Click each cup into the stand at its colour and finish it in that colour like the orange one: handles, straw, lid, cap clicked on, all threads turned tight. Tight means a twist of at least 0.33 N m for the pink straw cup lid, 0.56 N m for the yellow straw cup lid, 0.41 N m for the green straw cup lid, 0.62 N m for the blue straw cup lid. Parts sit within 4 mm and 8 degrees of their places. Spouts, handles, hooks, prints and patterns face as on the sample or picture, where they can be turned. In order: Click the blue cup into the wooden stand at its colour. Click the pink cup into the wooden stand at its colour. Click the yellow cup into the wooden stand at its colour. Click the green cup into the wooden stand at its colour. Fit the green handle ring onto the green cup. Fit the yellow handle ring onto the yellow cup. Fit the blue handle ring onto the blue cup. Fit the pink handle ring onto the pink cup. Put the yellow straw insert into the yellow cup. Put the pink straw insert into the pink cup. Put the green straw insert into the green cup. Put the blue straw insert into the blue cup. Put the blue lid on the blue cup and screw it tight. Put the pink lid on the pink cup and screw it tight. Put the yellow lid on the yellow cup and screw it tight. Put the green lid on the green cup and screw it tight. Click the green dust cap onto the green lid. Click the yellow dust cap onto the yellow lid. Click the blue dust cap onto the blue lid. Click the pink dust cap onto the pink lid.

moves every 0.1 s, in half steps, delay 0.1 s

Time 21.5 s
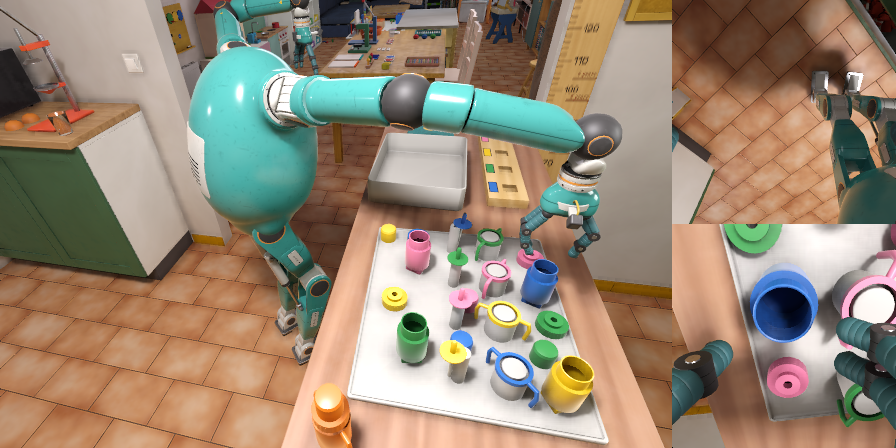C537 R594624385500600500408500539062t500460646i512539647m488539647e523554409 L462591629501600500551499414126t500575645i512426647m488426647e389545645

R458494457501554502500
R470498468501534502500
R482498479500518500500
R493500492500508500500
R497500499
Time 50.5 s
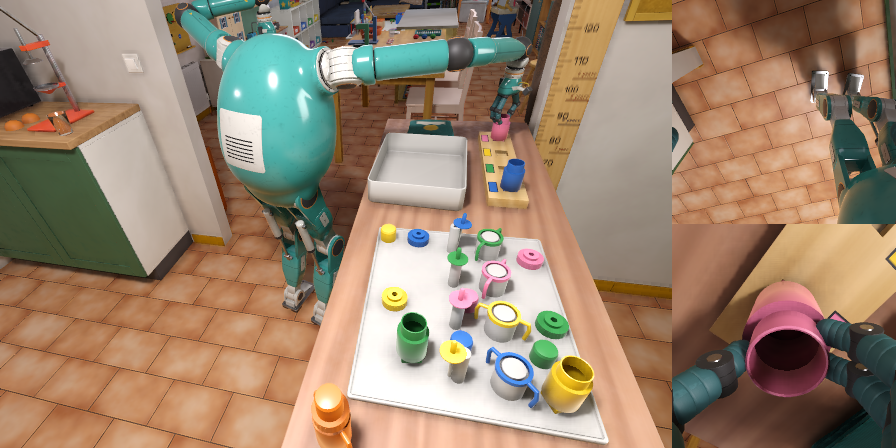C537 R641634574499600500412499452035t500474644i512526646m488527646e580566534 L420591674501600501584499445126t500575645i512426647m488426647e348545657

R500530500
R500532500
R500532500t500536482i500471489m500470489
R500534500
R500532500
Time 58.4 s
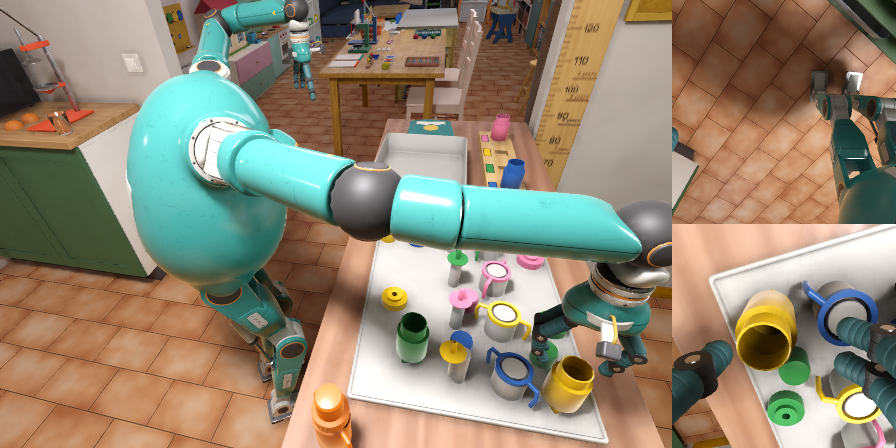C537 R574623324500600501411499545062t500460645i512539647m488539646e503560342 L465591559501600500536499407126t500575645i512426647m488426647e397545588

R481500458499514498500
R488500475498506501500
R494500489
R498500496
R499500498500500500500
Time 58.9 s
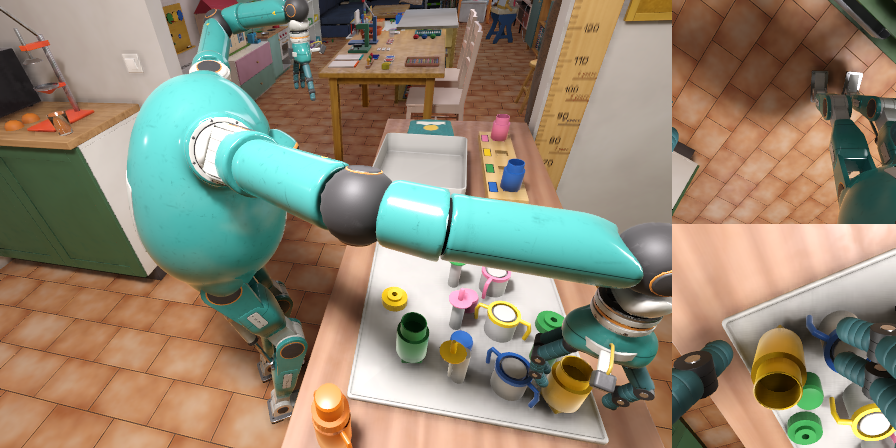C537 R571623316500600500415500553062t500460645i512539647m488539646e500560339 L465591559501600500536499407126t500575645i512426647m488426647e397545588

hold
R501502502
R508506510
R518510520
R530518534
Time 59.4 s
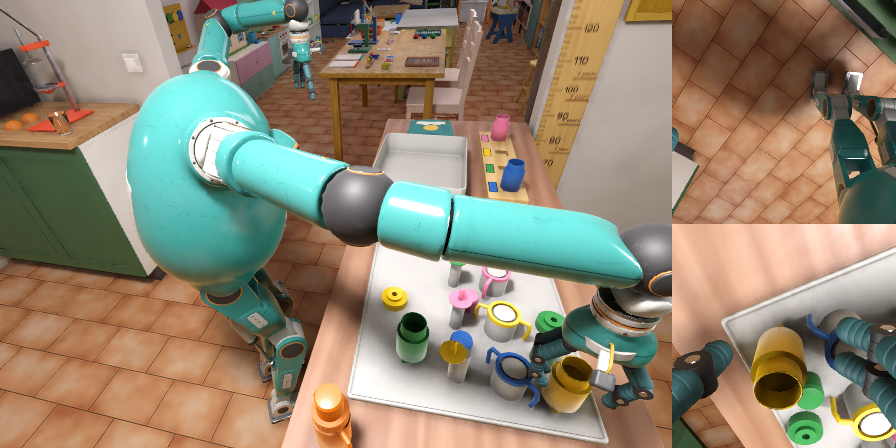C537 R572624318500600500415500553062t500460645i512539647m488539646e501561340 L465591559501600500536499407126t500575645i512426647m488426647e397545588

R538524545
R538522543
R532518537
R521514525
R513508516502500499500
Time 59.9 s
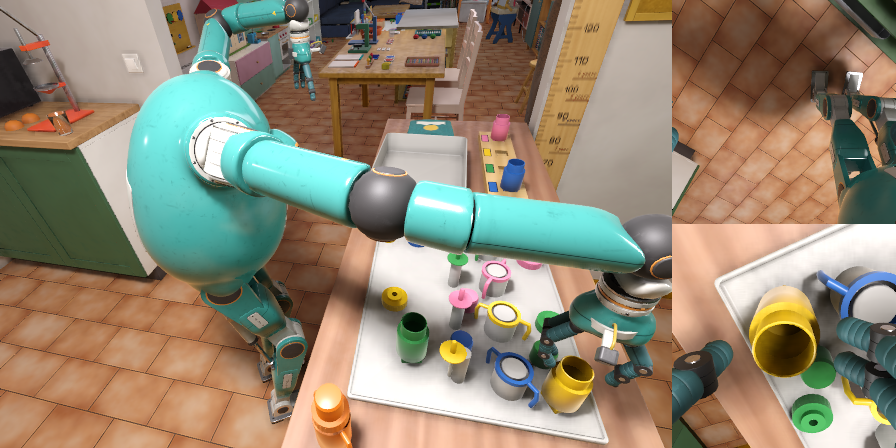C537 R581629327500600500415500553062t500460645i512539647m488539646e508565347 L466591559501600500536500407126t500575645i512426647m488426647e397545588

R506504506
hold
hold
hold
R502510499
R501520497498500501500
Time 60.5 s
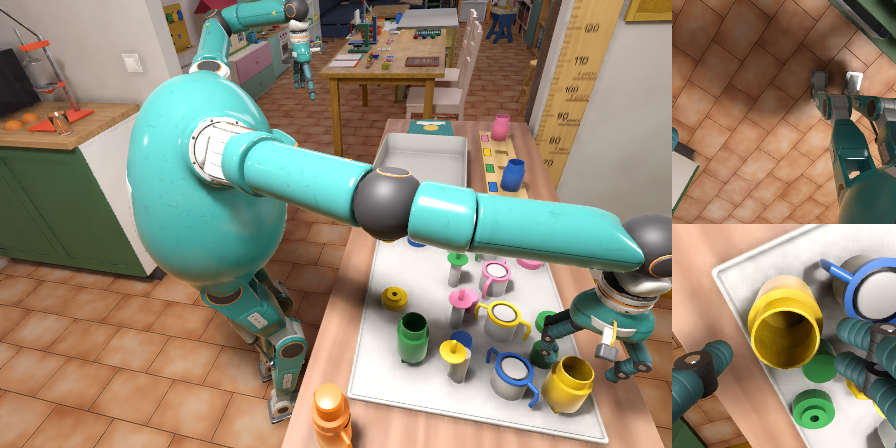C537 R582630329500600501415500553062t500460645i512539647m488539646e510566348 L465591559501600500536499407126t500575645i512426647m488426647e397545588

R499524498
R500524500
R500518500
R500512500
hold
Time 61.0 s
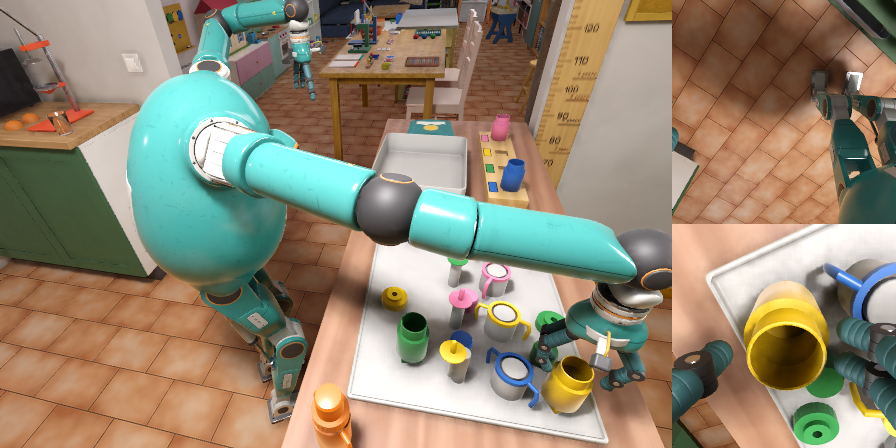C537 R582636328500600500415500553062t500460645i512539647m488539646e510569349 L465591559501600500536499407126t500575645i512426647m488426647e397545588

hold
hold
R500502500t500504500i500496500m500496500
Rt500512500i500488500m500488500
R501502502t500512500i500488500
Rt500512500i500488500m500488500
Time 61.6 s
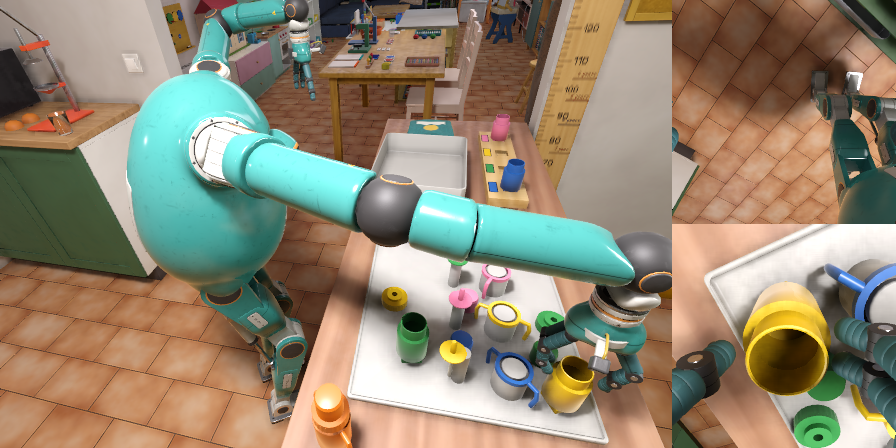C537 R582636328500600500415500553050t500466646i512533647m488533647e510569349 L465591559501600500536499407126t500575645i512426647m488426647e397545588

Rt500504499i500496499m500497499
Rt500516495i500488497m500488497
R502498499t500530487i500477492m500477492
R500484500t500537481i500471488m500471489
R500462500t500535482m500471489
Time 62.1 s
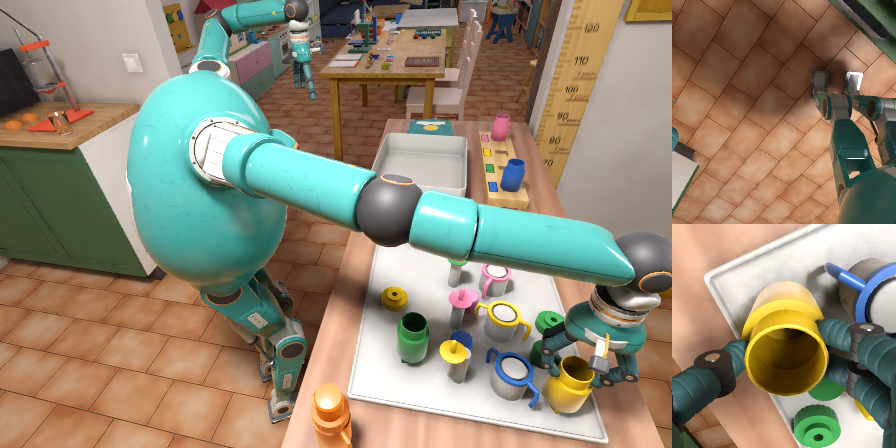C537 R582636328500600500415500553036t500474645i512527646m488527646e511569349 L466591559501600500536499407126t500575645i512426647m488426647e397545588

R500430500t500536482i500469488m500469488
R500404500t500535483
R498390501
R497392499
R500418500
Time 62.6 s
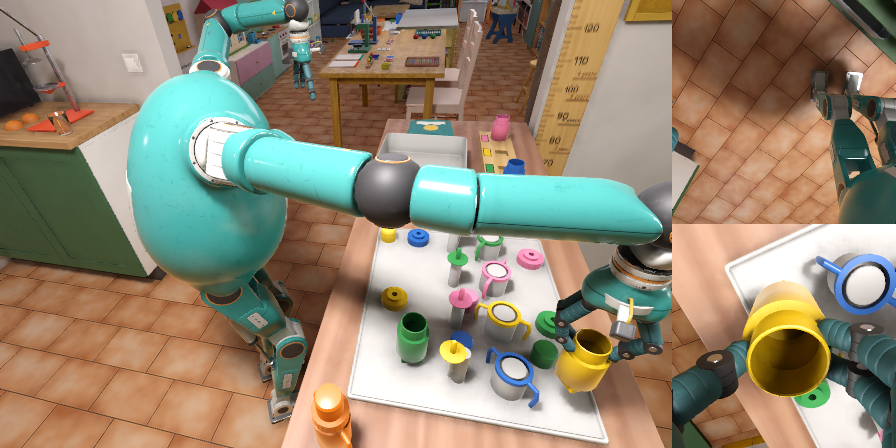C537 R582616329500600500415500553035t500475644i512527646m488527646e510560350 L465591559501600500536500407126t500575645i512426647m488426647e397545588

R501448502
R500476500
hold
R500500500
hold
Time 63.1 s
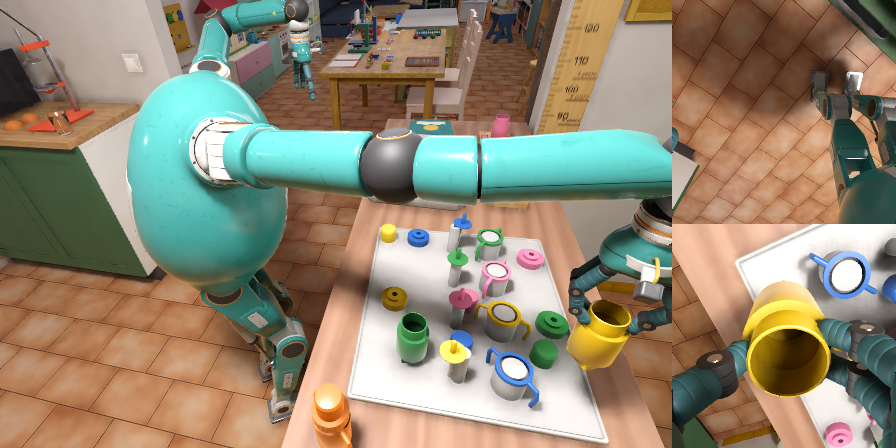C537 R582603329500600500415500553035t500475644i512527646m488527646e512555354 L465591559501600500536499407126t500575645i512426647m488426647e397545588

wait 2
B501501501
B505504504
B510509508
B515514513
B519519517
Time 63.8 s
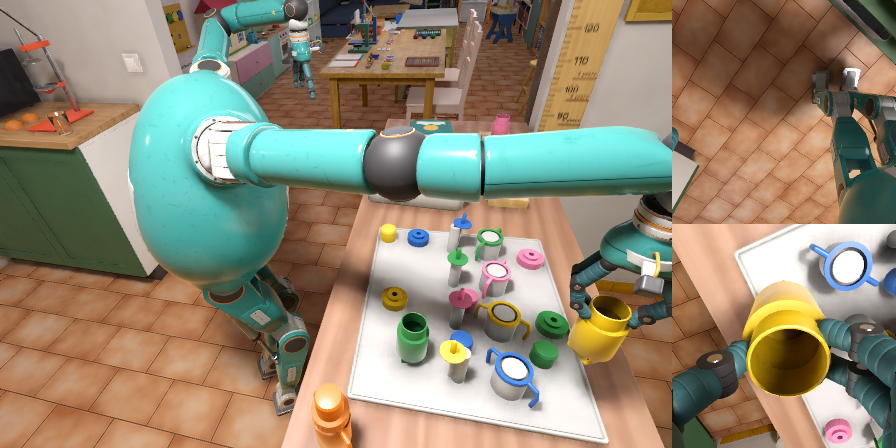C537 R585603332500600500414500552035t500475644i512527646m488527646e515555358 L465591562501600500537500407126t500575645i512426647m488426647e396545590

B524523521
B527526525
B531529528
B534532530
B536535532
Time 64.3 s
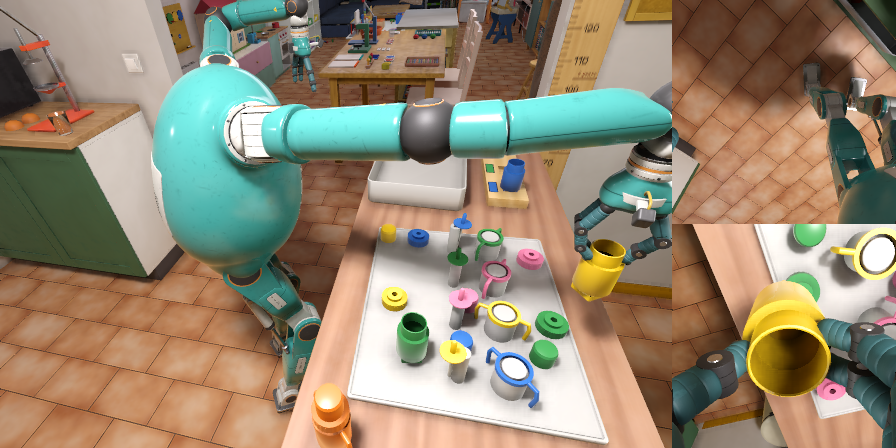C537 R602603364500600500410500544035t500475644i512527646m488527646e530556383 L463591583501600500545500411126t500575645i512426647m488426647e392545604

B537537534
B539538536
B540539536
B539539536
B538537535
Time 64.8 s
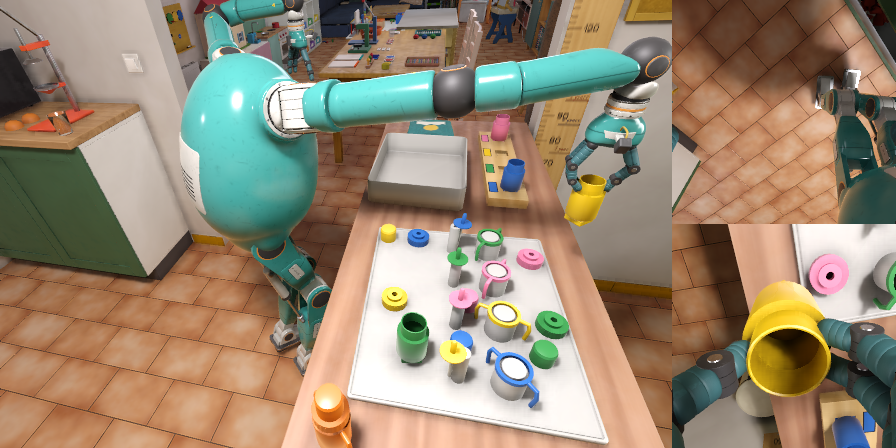C537 R623603416500600500405500532035t500475644i512527646m488527646e550555425 L457591614501600500556500417126t500575645i512426647m488426647e384545627

B537536534
B536534532
B533532529
B530529527
B527526524
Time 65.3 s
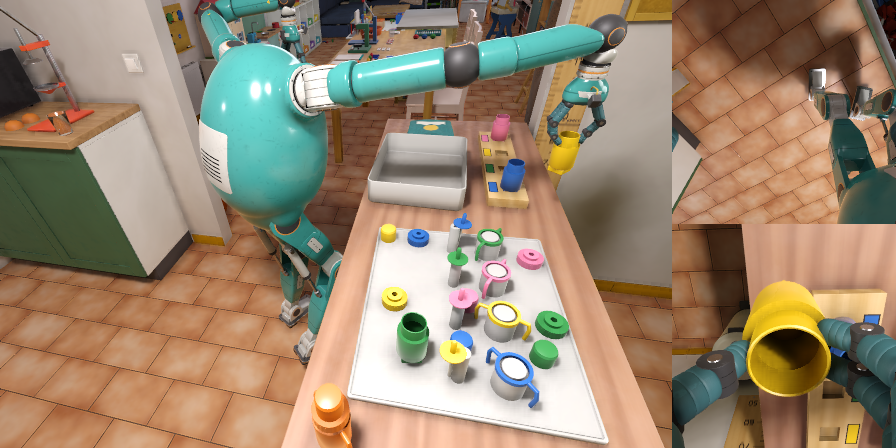C537 R637603468500600499402500520035t500475644i512527646m488527646e563555468 L448591644501600500566499425126t500575645i512426647m488426647e373545647

B523522521
B518517516
B513512512
B509508508
hold
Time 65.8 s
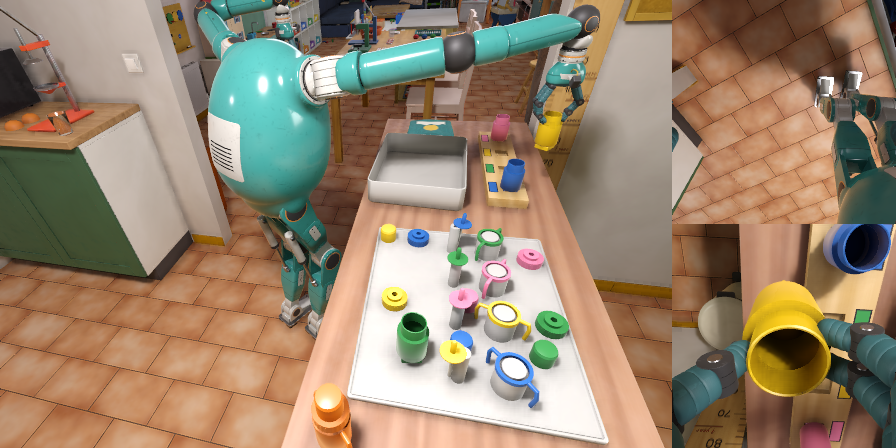C537 R642603500500600499401500513035t500475644i512527646m488527646e568555495 L440591661501600500572499430126t500575645i512426647m488426647e365545658

hold
hold
hold
hold
hold
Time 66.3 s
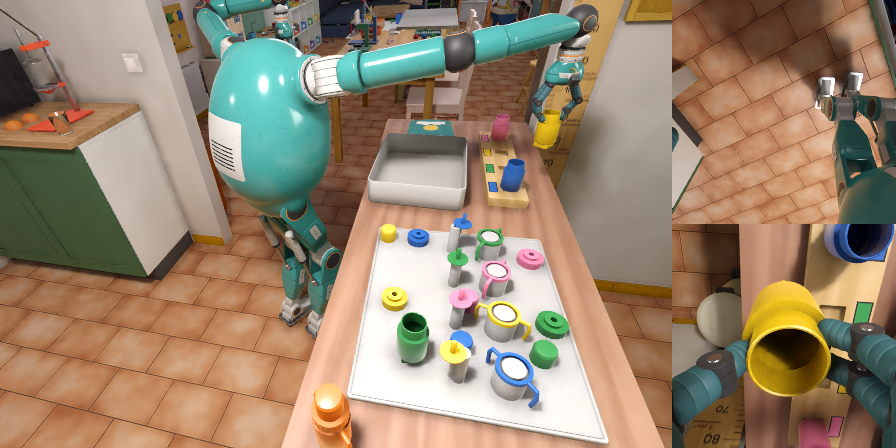C537 R642603500500600500401500512035t500475644i512527646m488527646e568555495 L440591661501600500572500430126t500575645i512426647m488426647e365545658

Rt500534484
hold
hold
hold
R497506516500496500500
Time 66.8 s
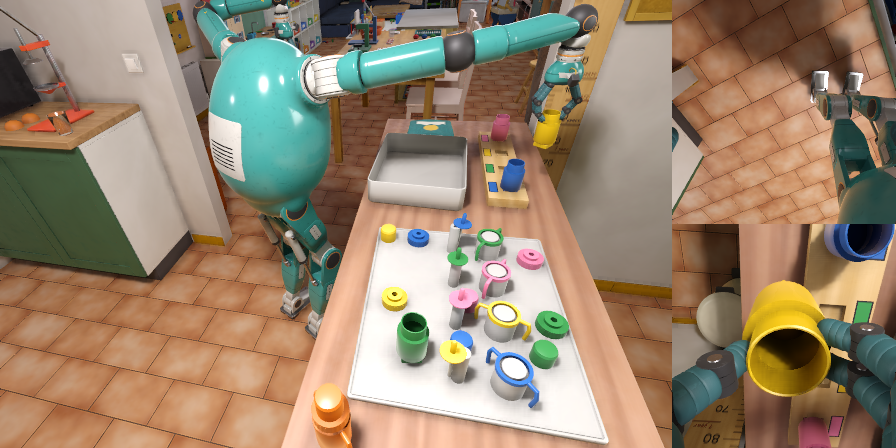C537 R642603501500600500401500512035t500475644i512527646m488527646e568555495 L440591661501600500572499430126t500575645i512426647m488426647e365545658

R492516535500488500500
R486530561500476500500
R484542585500464500500
R481550604500452500500
R478554612500444500500
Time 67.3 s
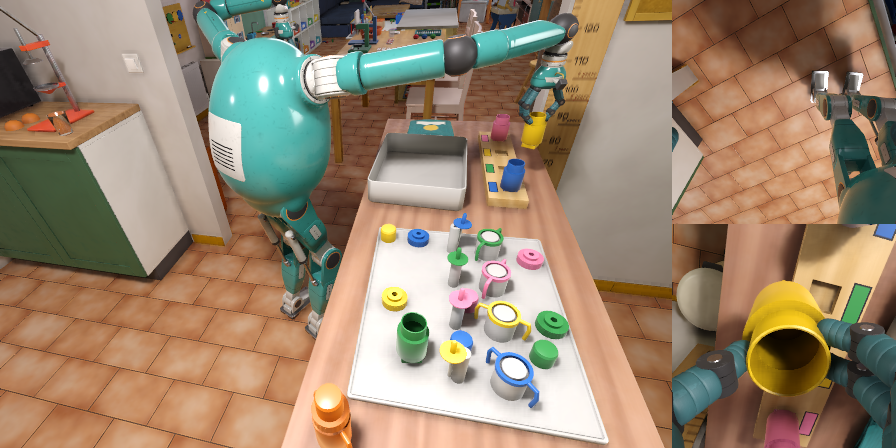C537 R639611516500600499400500490035t500475644i512527646m488527646e568557492 L440591661501600500572500430126t500575645i512426647m488426647e365545658

R477552604502446500500
R480548592502454500500
R485542573500466500500
R490538559500476500500
R493530537502484500500
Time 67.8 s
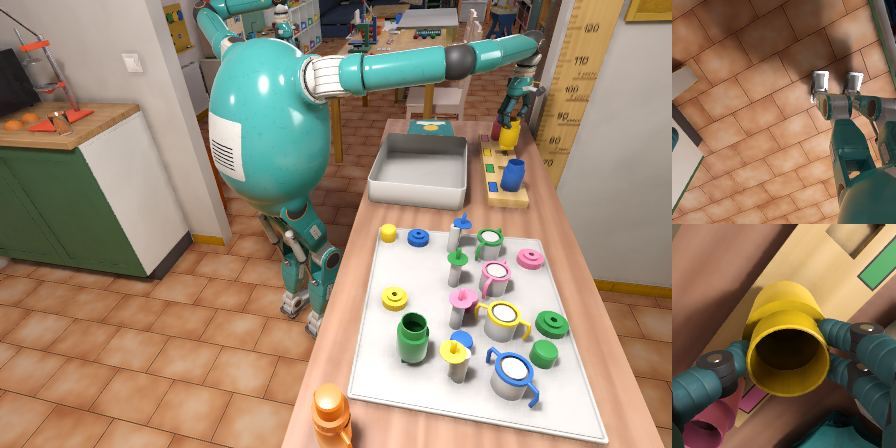C537 R634624541500600500413500450035t500475644i512527646m488527646e570563501 L440591661501600500572500430126t500575645i512426647m488426647e365545658

R495520518502492500500
R498510506500496500500
hold
hold
hold
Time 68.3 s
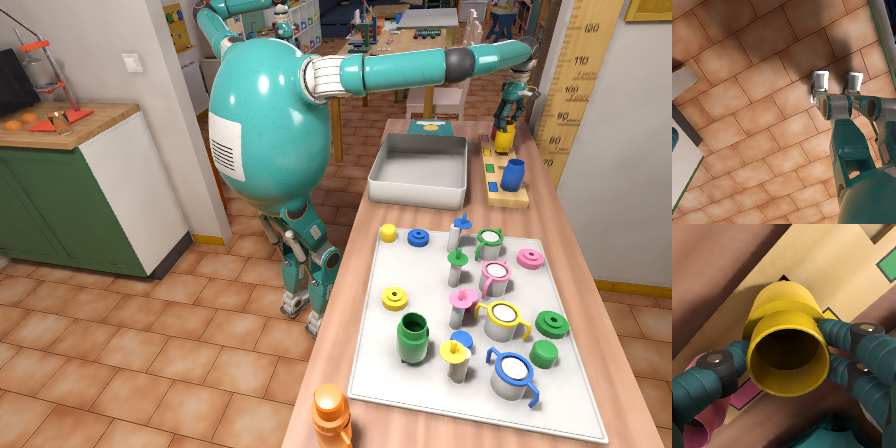C537 R633628545500600500417500445035t500475644i512527646m488527646e571566504 L440591661501600500572499430126t500575645i512426647m488426647e365545658

R502500500
R506504500498498504500
R506508502
R502510502498500502500
R500510500
R500510498
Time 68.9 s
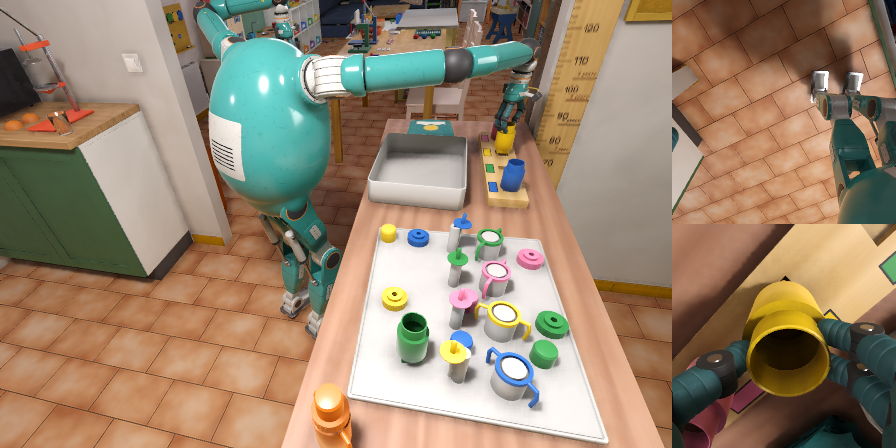C537 R634630545498600499417498444035t500475644i512527646m488527646e571567507 L440591662501600500572499430126t500575645i512426647m488426647e365545658

R500510500
R500510500
R500510500
R500510500
R500510500
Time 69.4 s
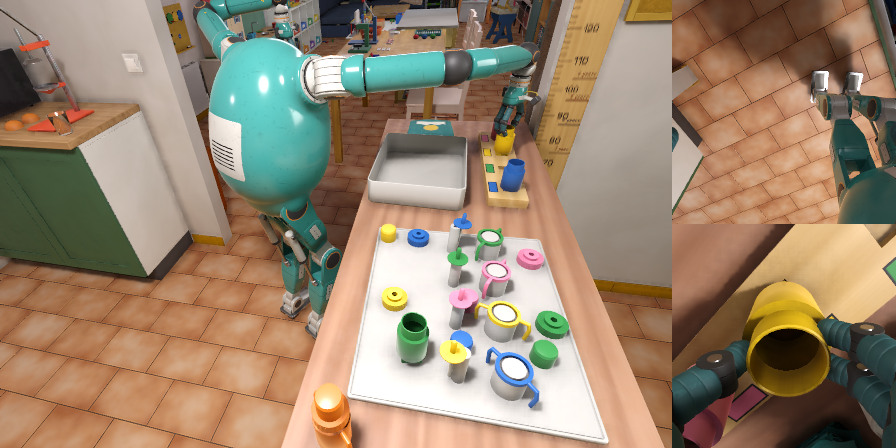C537 R634633545498600499417498444035t500475644i512527646m488527646e571569508 L440591661501600500572499430126t500575645i512426647m488426647e365545658

R500510500
R500508500
R500506500
hold
R500500500
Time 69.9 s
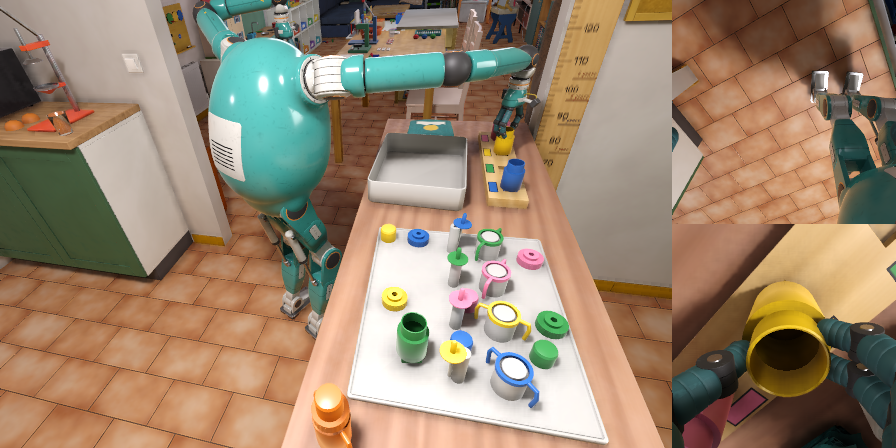C537 R634634545498600499417498444035t500475644i512527646m488527646e571569508 L439591661501600500572499430126t500575645i512426647m488426647e365545658

hold
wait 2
Rt500534485i500469487m500468487
hold
R500502500
R500510500
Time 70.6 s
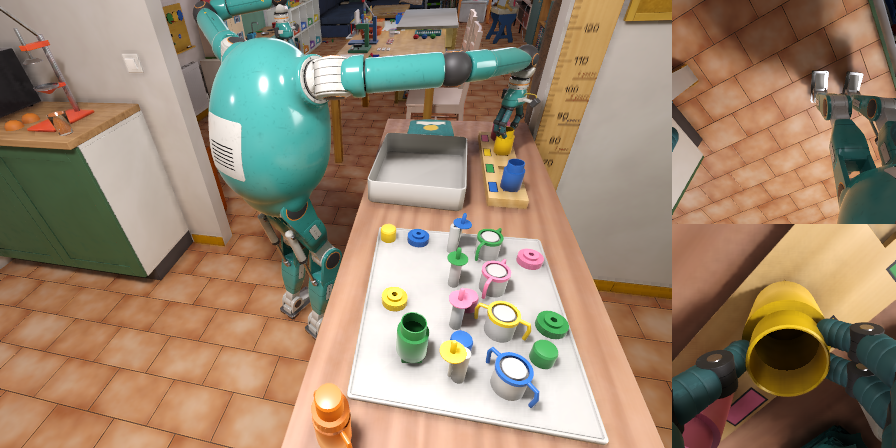C537 R634634545498600499417498444035t500474644i512526646m488526646e571569508 L440591661501600500572499430126t500575645i512426647m488426647e365545658

R500518500
R500524500
R502530500
R502534500t500536482i500471489m500471489
R502536500
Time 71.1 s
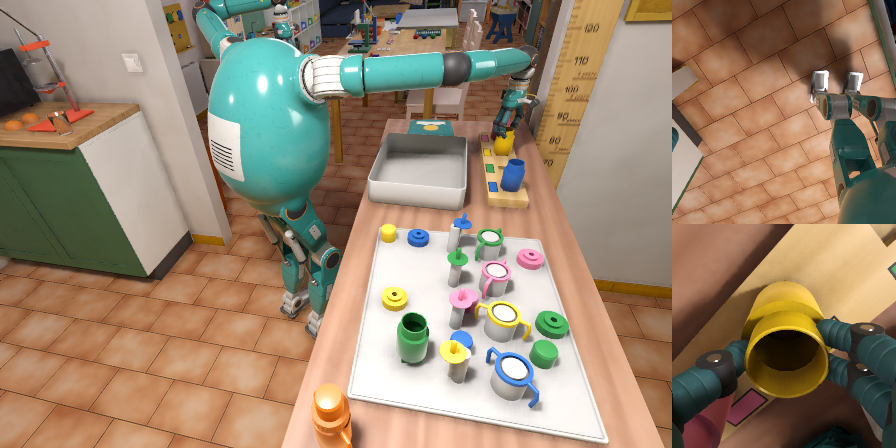C537 R634634545499600499417498445035t500474644i512526645m488526645e571569508 L439591661501600500572499430126t500575645i512426647m488426647e365545658

hold
hold
R500524500
R500512500
R500504500
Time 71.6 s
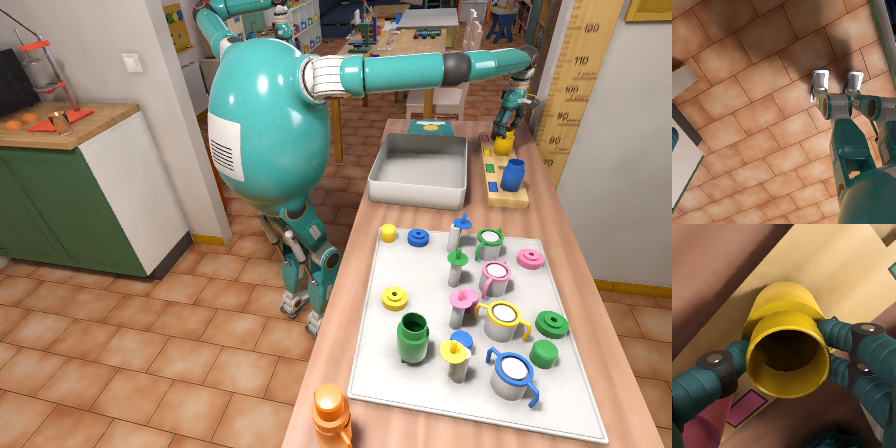C537 R634635545498600499417498445035t500475644i512526645m488527645e571570509 L439592661501600500572499430126t500575645i512426647m488426647e366545658

R500498500
R500498500
R500498500
hold
hold
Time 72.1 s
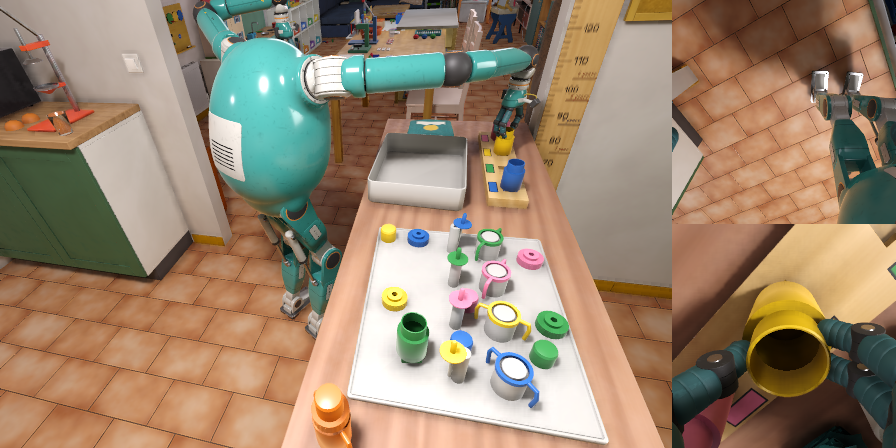C537 R634634545498600499417498444035t500475644i512527646m488527646e571569508 L440591661501600500572500430126t500575645i512426647m488426647e365545658

hold
R500500500t500521492i500482495m500483495
Rt500502500i500498500m500498500
Rt500499500i500501500m500501500
Rt500498500i500502500m500502500
Rt500497500i500503500m500503500
Rt500493500i500506500m500506500
Rt500492501i500507500m500507500
Ri500505500m500505500
R500504500
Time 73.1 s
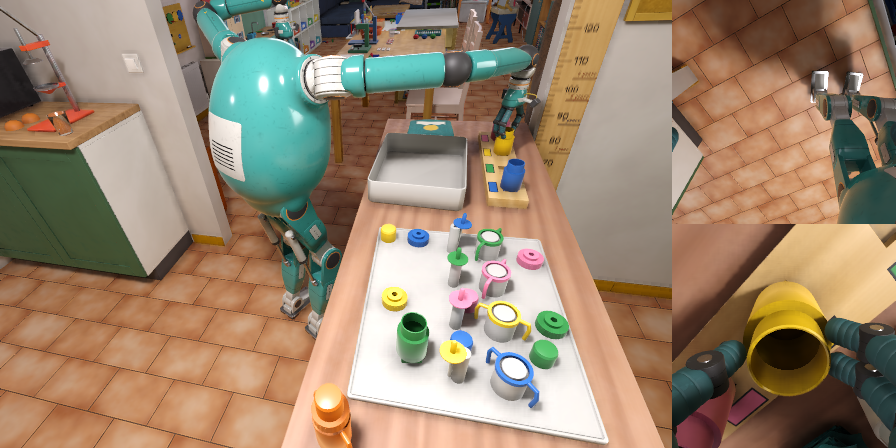C537 R634634545498600499417498444050t500467645i512533646m488534646e571569508 L440591661501600500572499430126t500575645i512426647m488426647e365545658

Rt500498500
R498504500
hold
hold
hold
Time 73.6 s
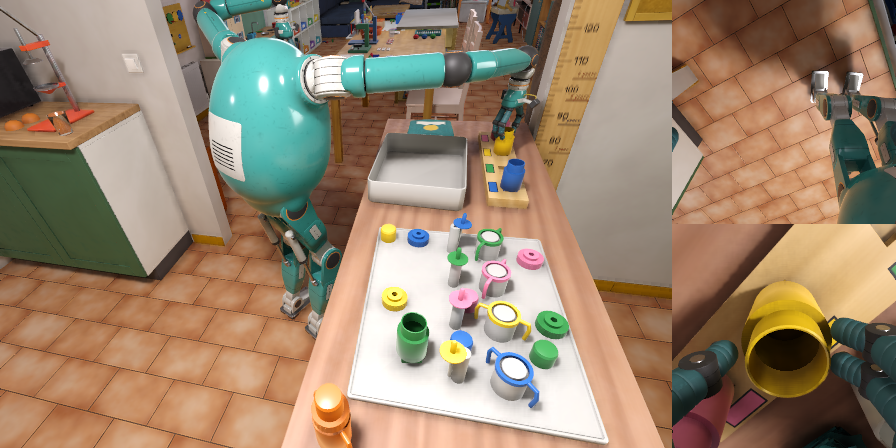C537 R634635545498600499417498444056t500463645i512536646m488536646e571569508 L440591661501600500572499430126t500575645i512426647m488426647e365545658

R500490498t500497500i500503500m500503500
R500478498
R500462500
R500452500
R500458500
R500472500
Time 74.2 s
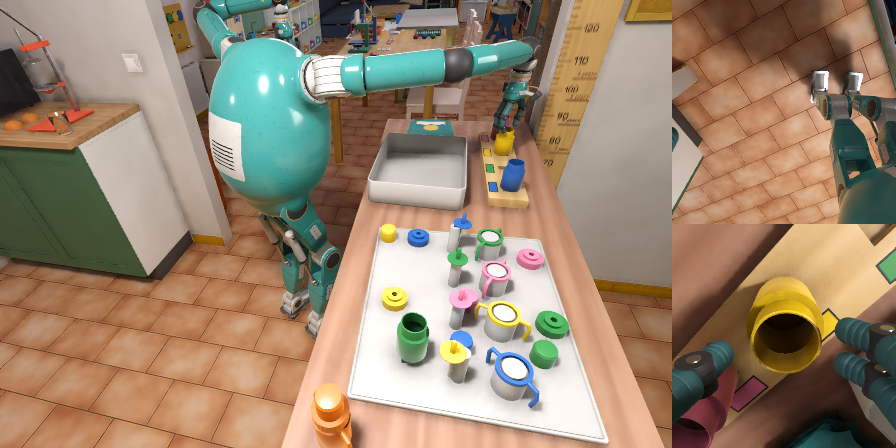C537 R634626545498600499417498444061t500460645i512538646m488539646e571565507 L440591661501600500572499430126t500575645i512426647m488426647e365545658

R500486500
hold
hold
hold
B500499495
B499498485
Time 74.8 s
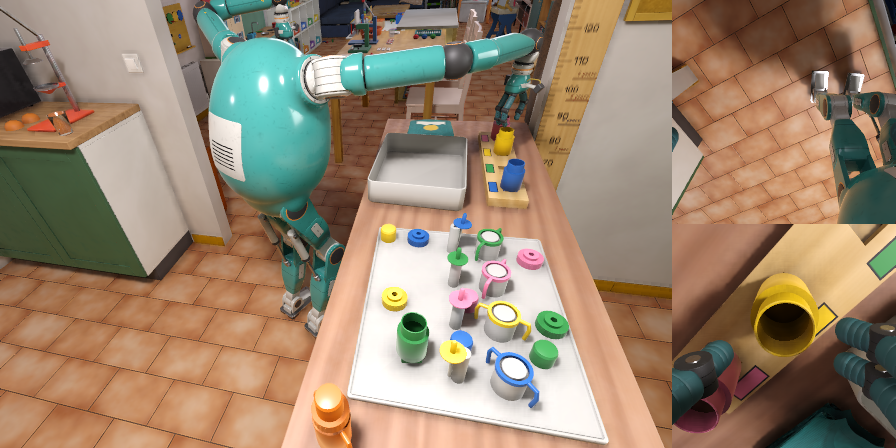C537 R634623545498600499417498444061t500460645i512538646m488539646e571564507 L440591661501600500572499430126t500575645i512426647m488426647e366545659

B498498474
B497497464
B496495454
B495494446
B495494439
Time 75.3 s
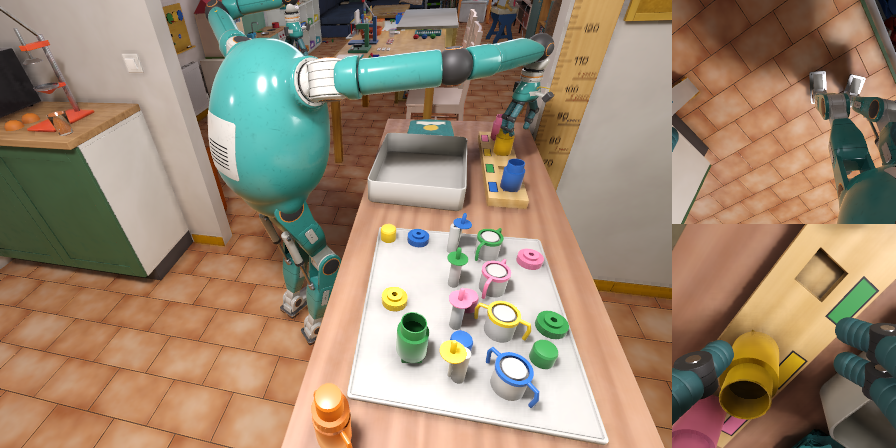C537 R633623522498600499411498454061t500460645i512538646m488539646e566564491 L452591659501600500564499423126t500575645i512426647m488426647e378545664

B495494432
B494493427
B494492424
B494492423
B494492422
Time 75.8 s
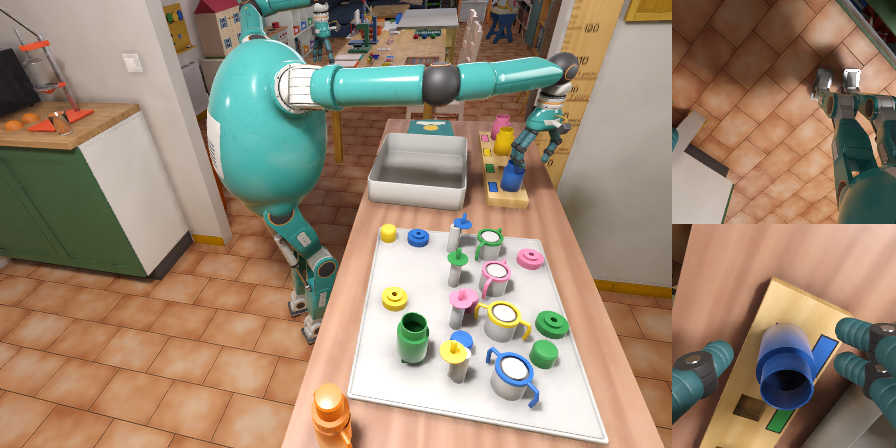C537 R619623463498600500402498481061t500460645i512538646m488539646e543564449 L485591646501600500539499408126t500575645i512426647m488426647e420545672

B493493422
B493493425
B494493429
B495493435
B496494441
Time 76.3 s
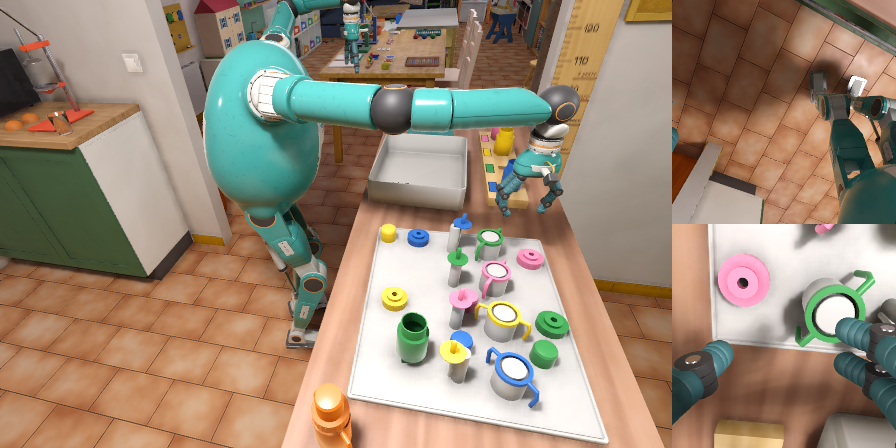C537 R588623411498600500401498510061t500460645i512538646m488539646e512564419 L512591624501600500511500401126t500575645i512426647m488426647e456545668

B496495449
B497496458
B497497468
B498498477
B499499488
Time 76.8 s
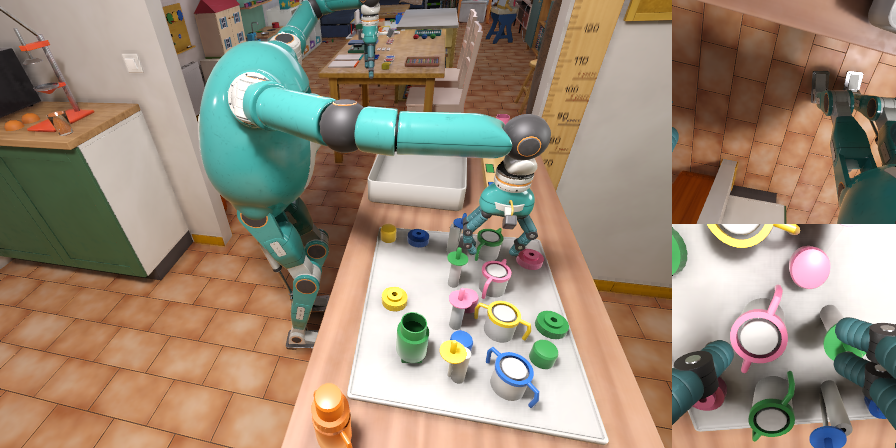C537 R564623385498600501404498526061t500460645i512538646m488539646e493564407 L524591608501600500494500400126t500575645i512426647m488426647e474545662

hold
hold
R487498491500504500500 B500500500
R469498475500508500500
R443498456500518500500
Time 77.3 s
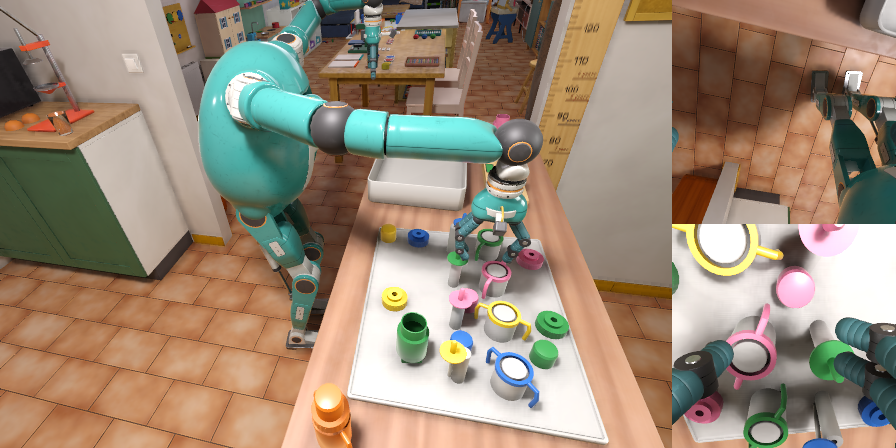C537 R562623383498600501404498528061t500460645i512538646m488539646e492564406 L525591607501600499493499400126t500575645i512426647m488426647e475545662

R424498442501528498500
R409498431500536497500
R403498426498542499500
R401500422500544500500
R402500423500544500500
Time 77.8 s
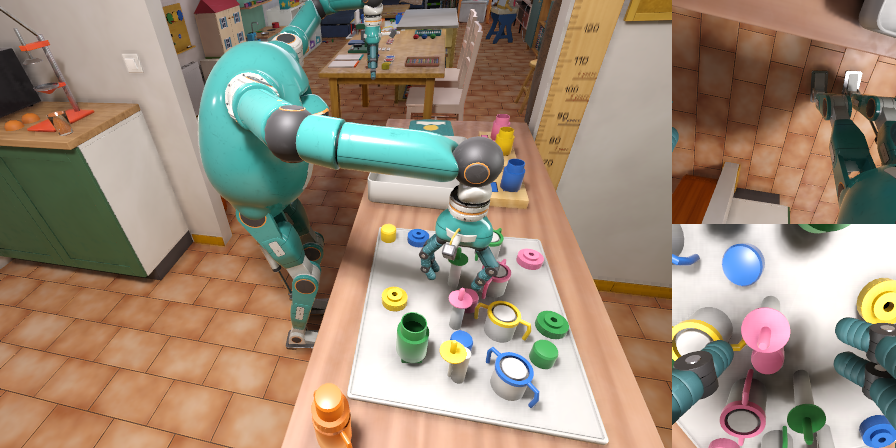C537 R540623367499600500416499554061t500460645i512538646m488539646e472560396 L525591607501600499493499400126t500575645i512426647m488426647e475545662

R409500431498540499500
R419500438498534499500
R432502448500526500500
R446502458500518500500
R464502471500512500500
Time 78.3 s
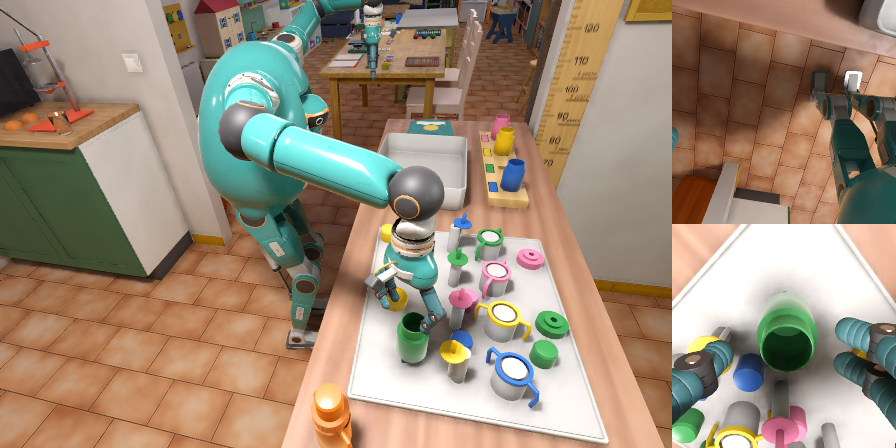C537 R517623349500600500439500579061t500460645i512538646m488539646e456556392 L525591607501600499493499400126t500575645i512426647m488426647e475545662

R477500483
R489500492499502502500
hold
R500500500500500500500
R502500501
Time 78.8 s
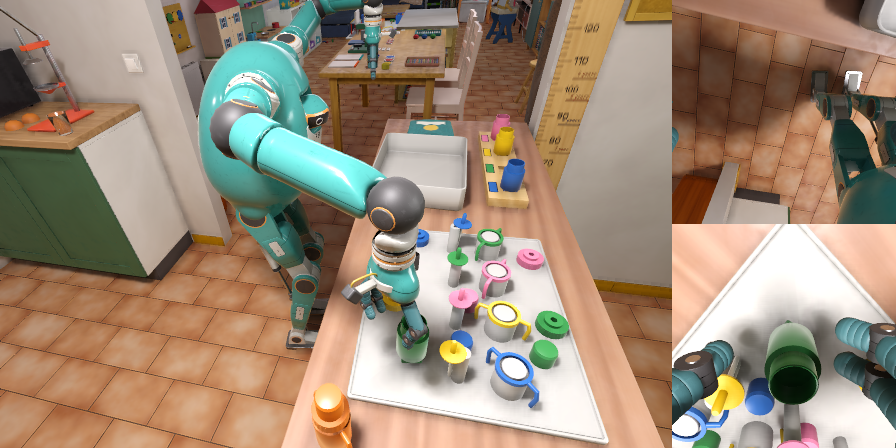C537 R511623344500600500444500583061t500460645i512538646m488539646e454555392 L525591607501600499493499400126t500575645i512426647m488426647e475545662

R502502501
R510506507
R518510513
R532516524
R541524532
R541524532
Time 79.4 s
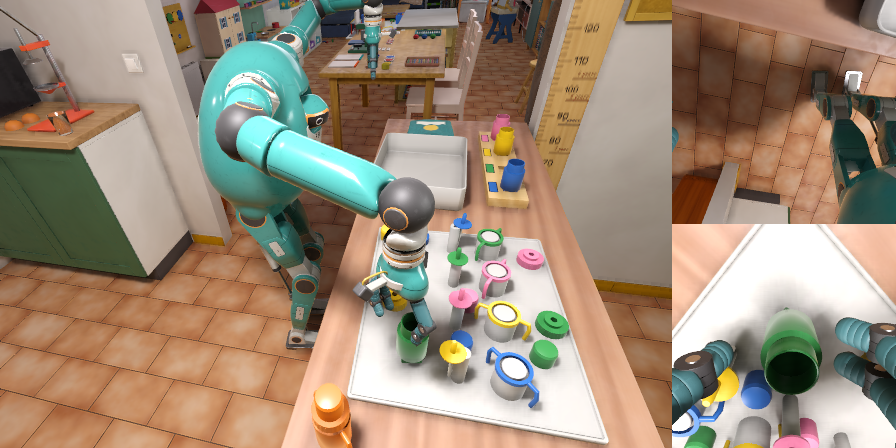C537 R516626348500600500444500583061t500460645i512538646m488539646e456556392 L525591607501600499493499400126t500575645i512426647m488426647e475545662

R534518525
R523512517
R513508512
hold
hold
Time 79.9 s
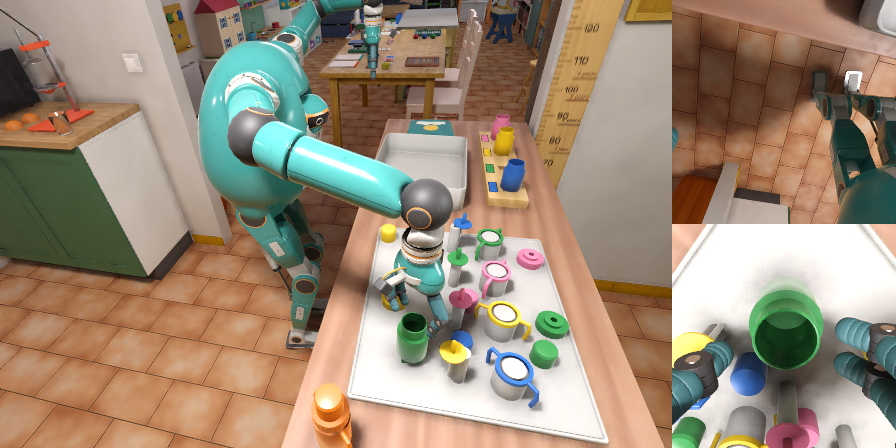C537 R523630354500600500444500583061t500460645i512538646m488539646e460559392 L525591607501600499493499400126t500575645i512426647m488426647e475545662

R500500500
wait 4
R501498498
hold
hold
hold
R498510499
R497522498
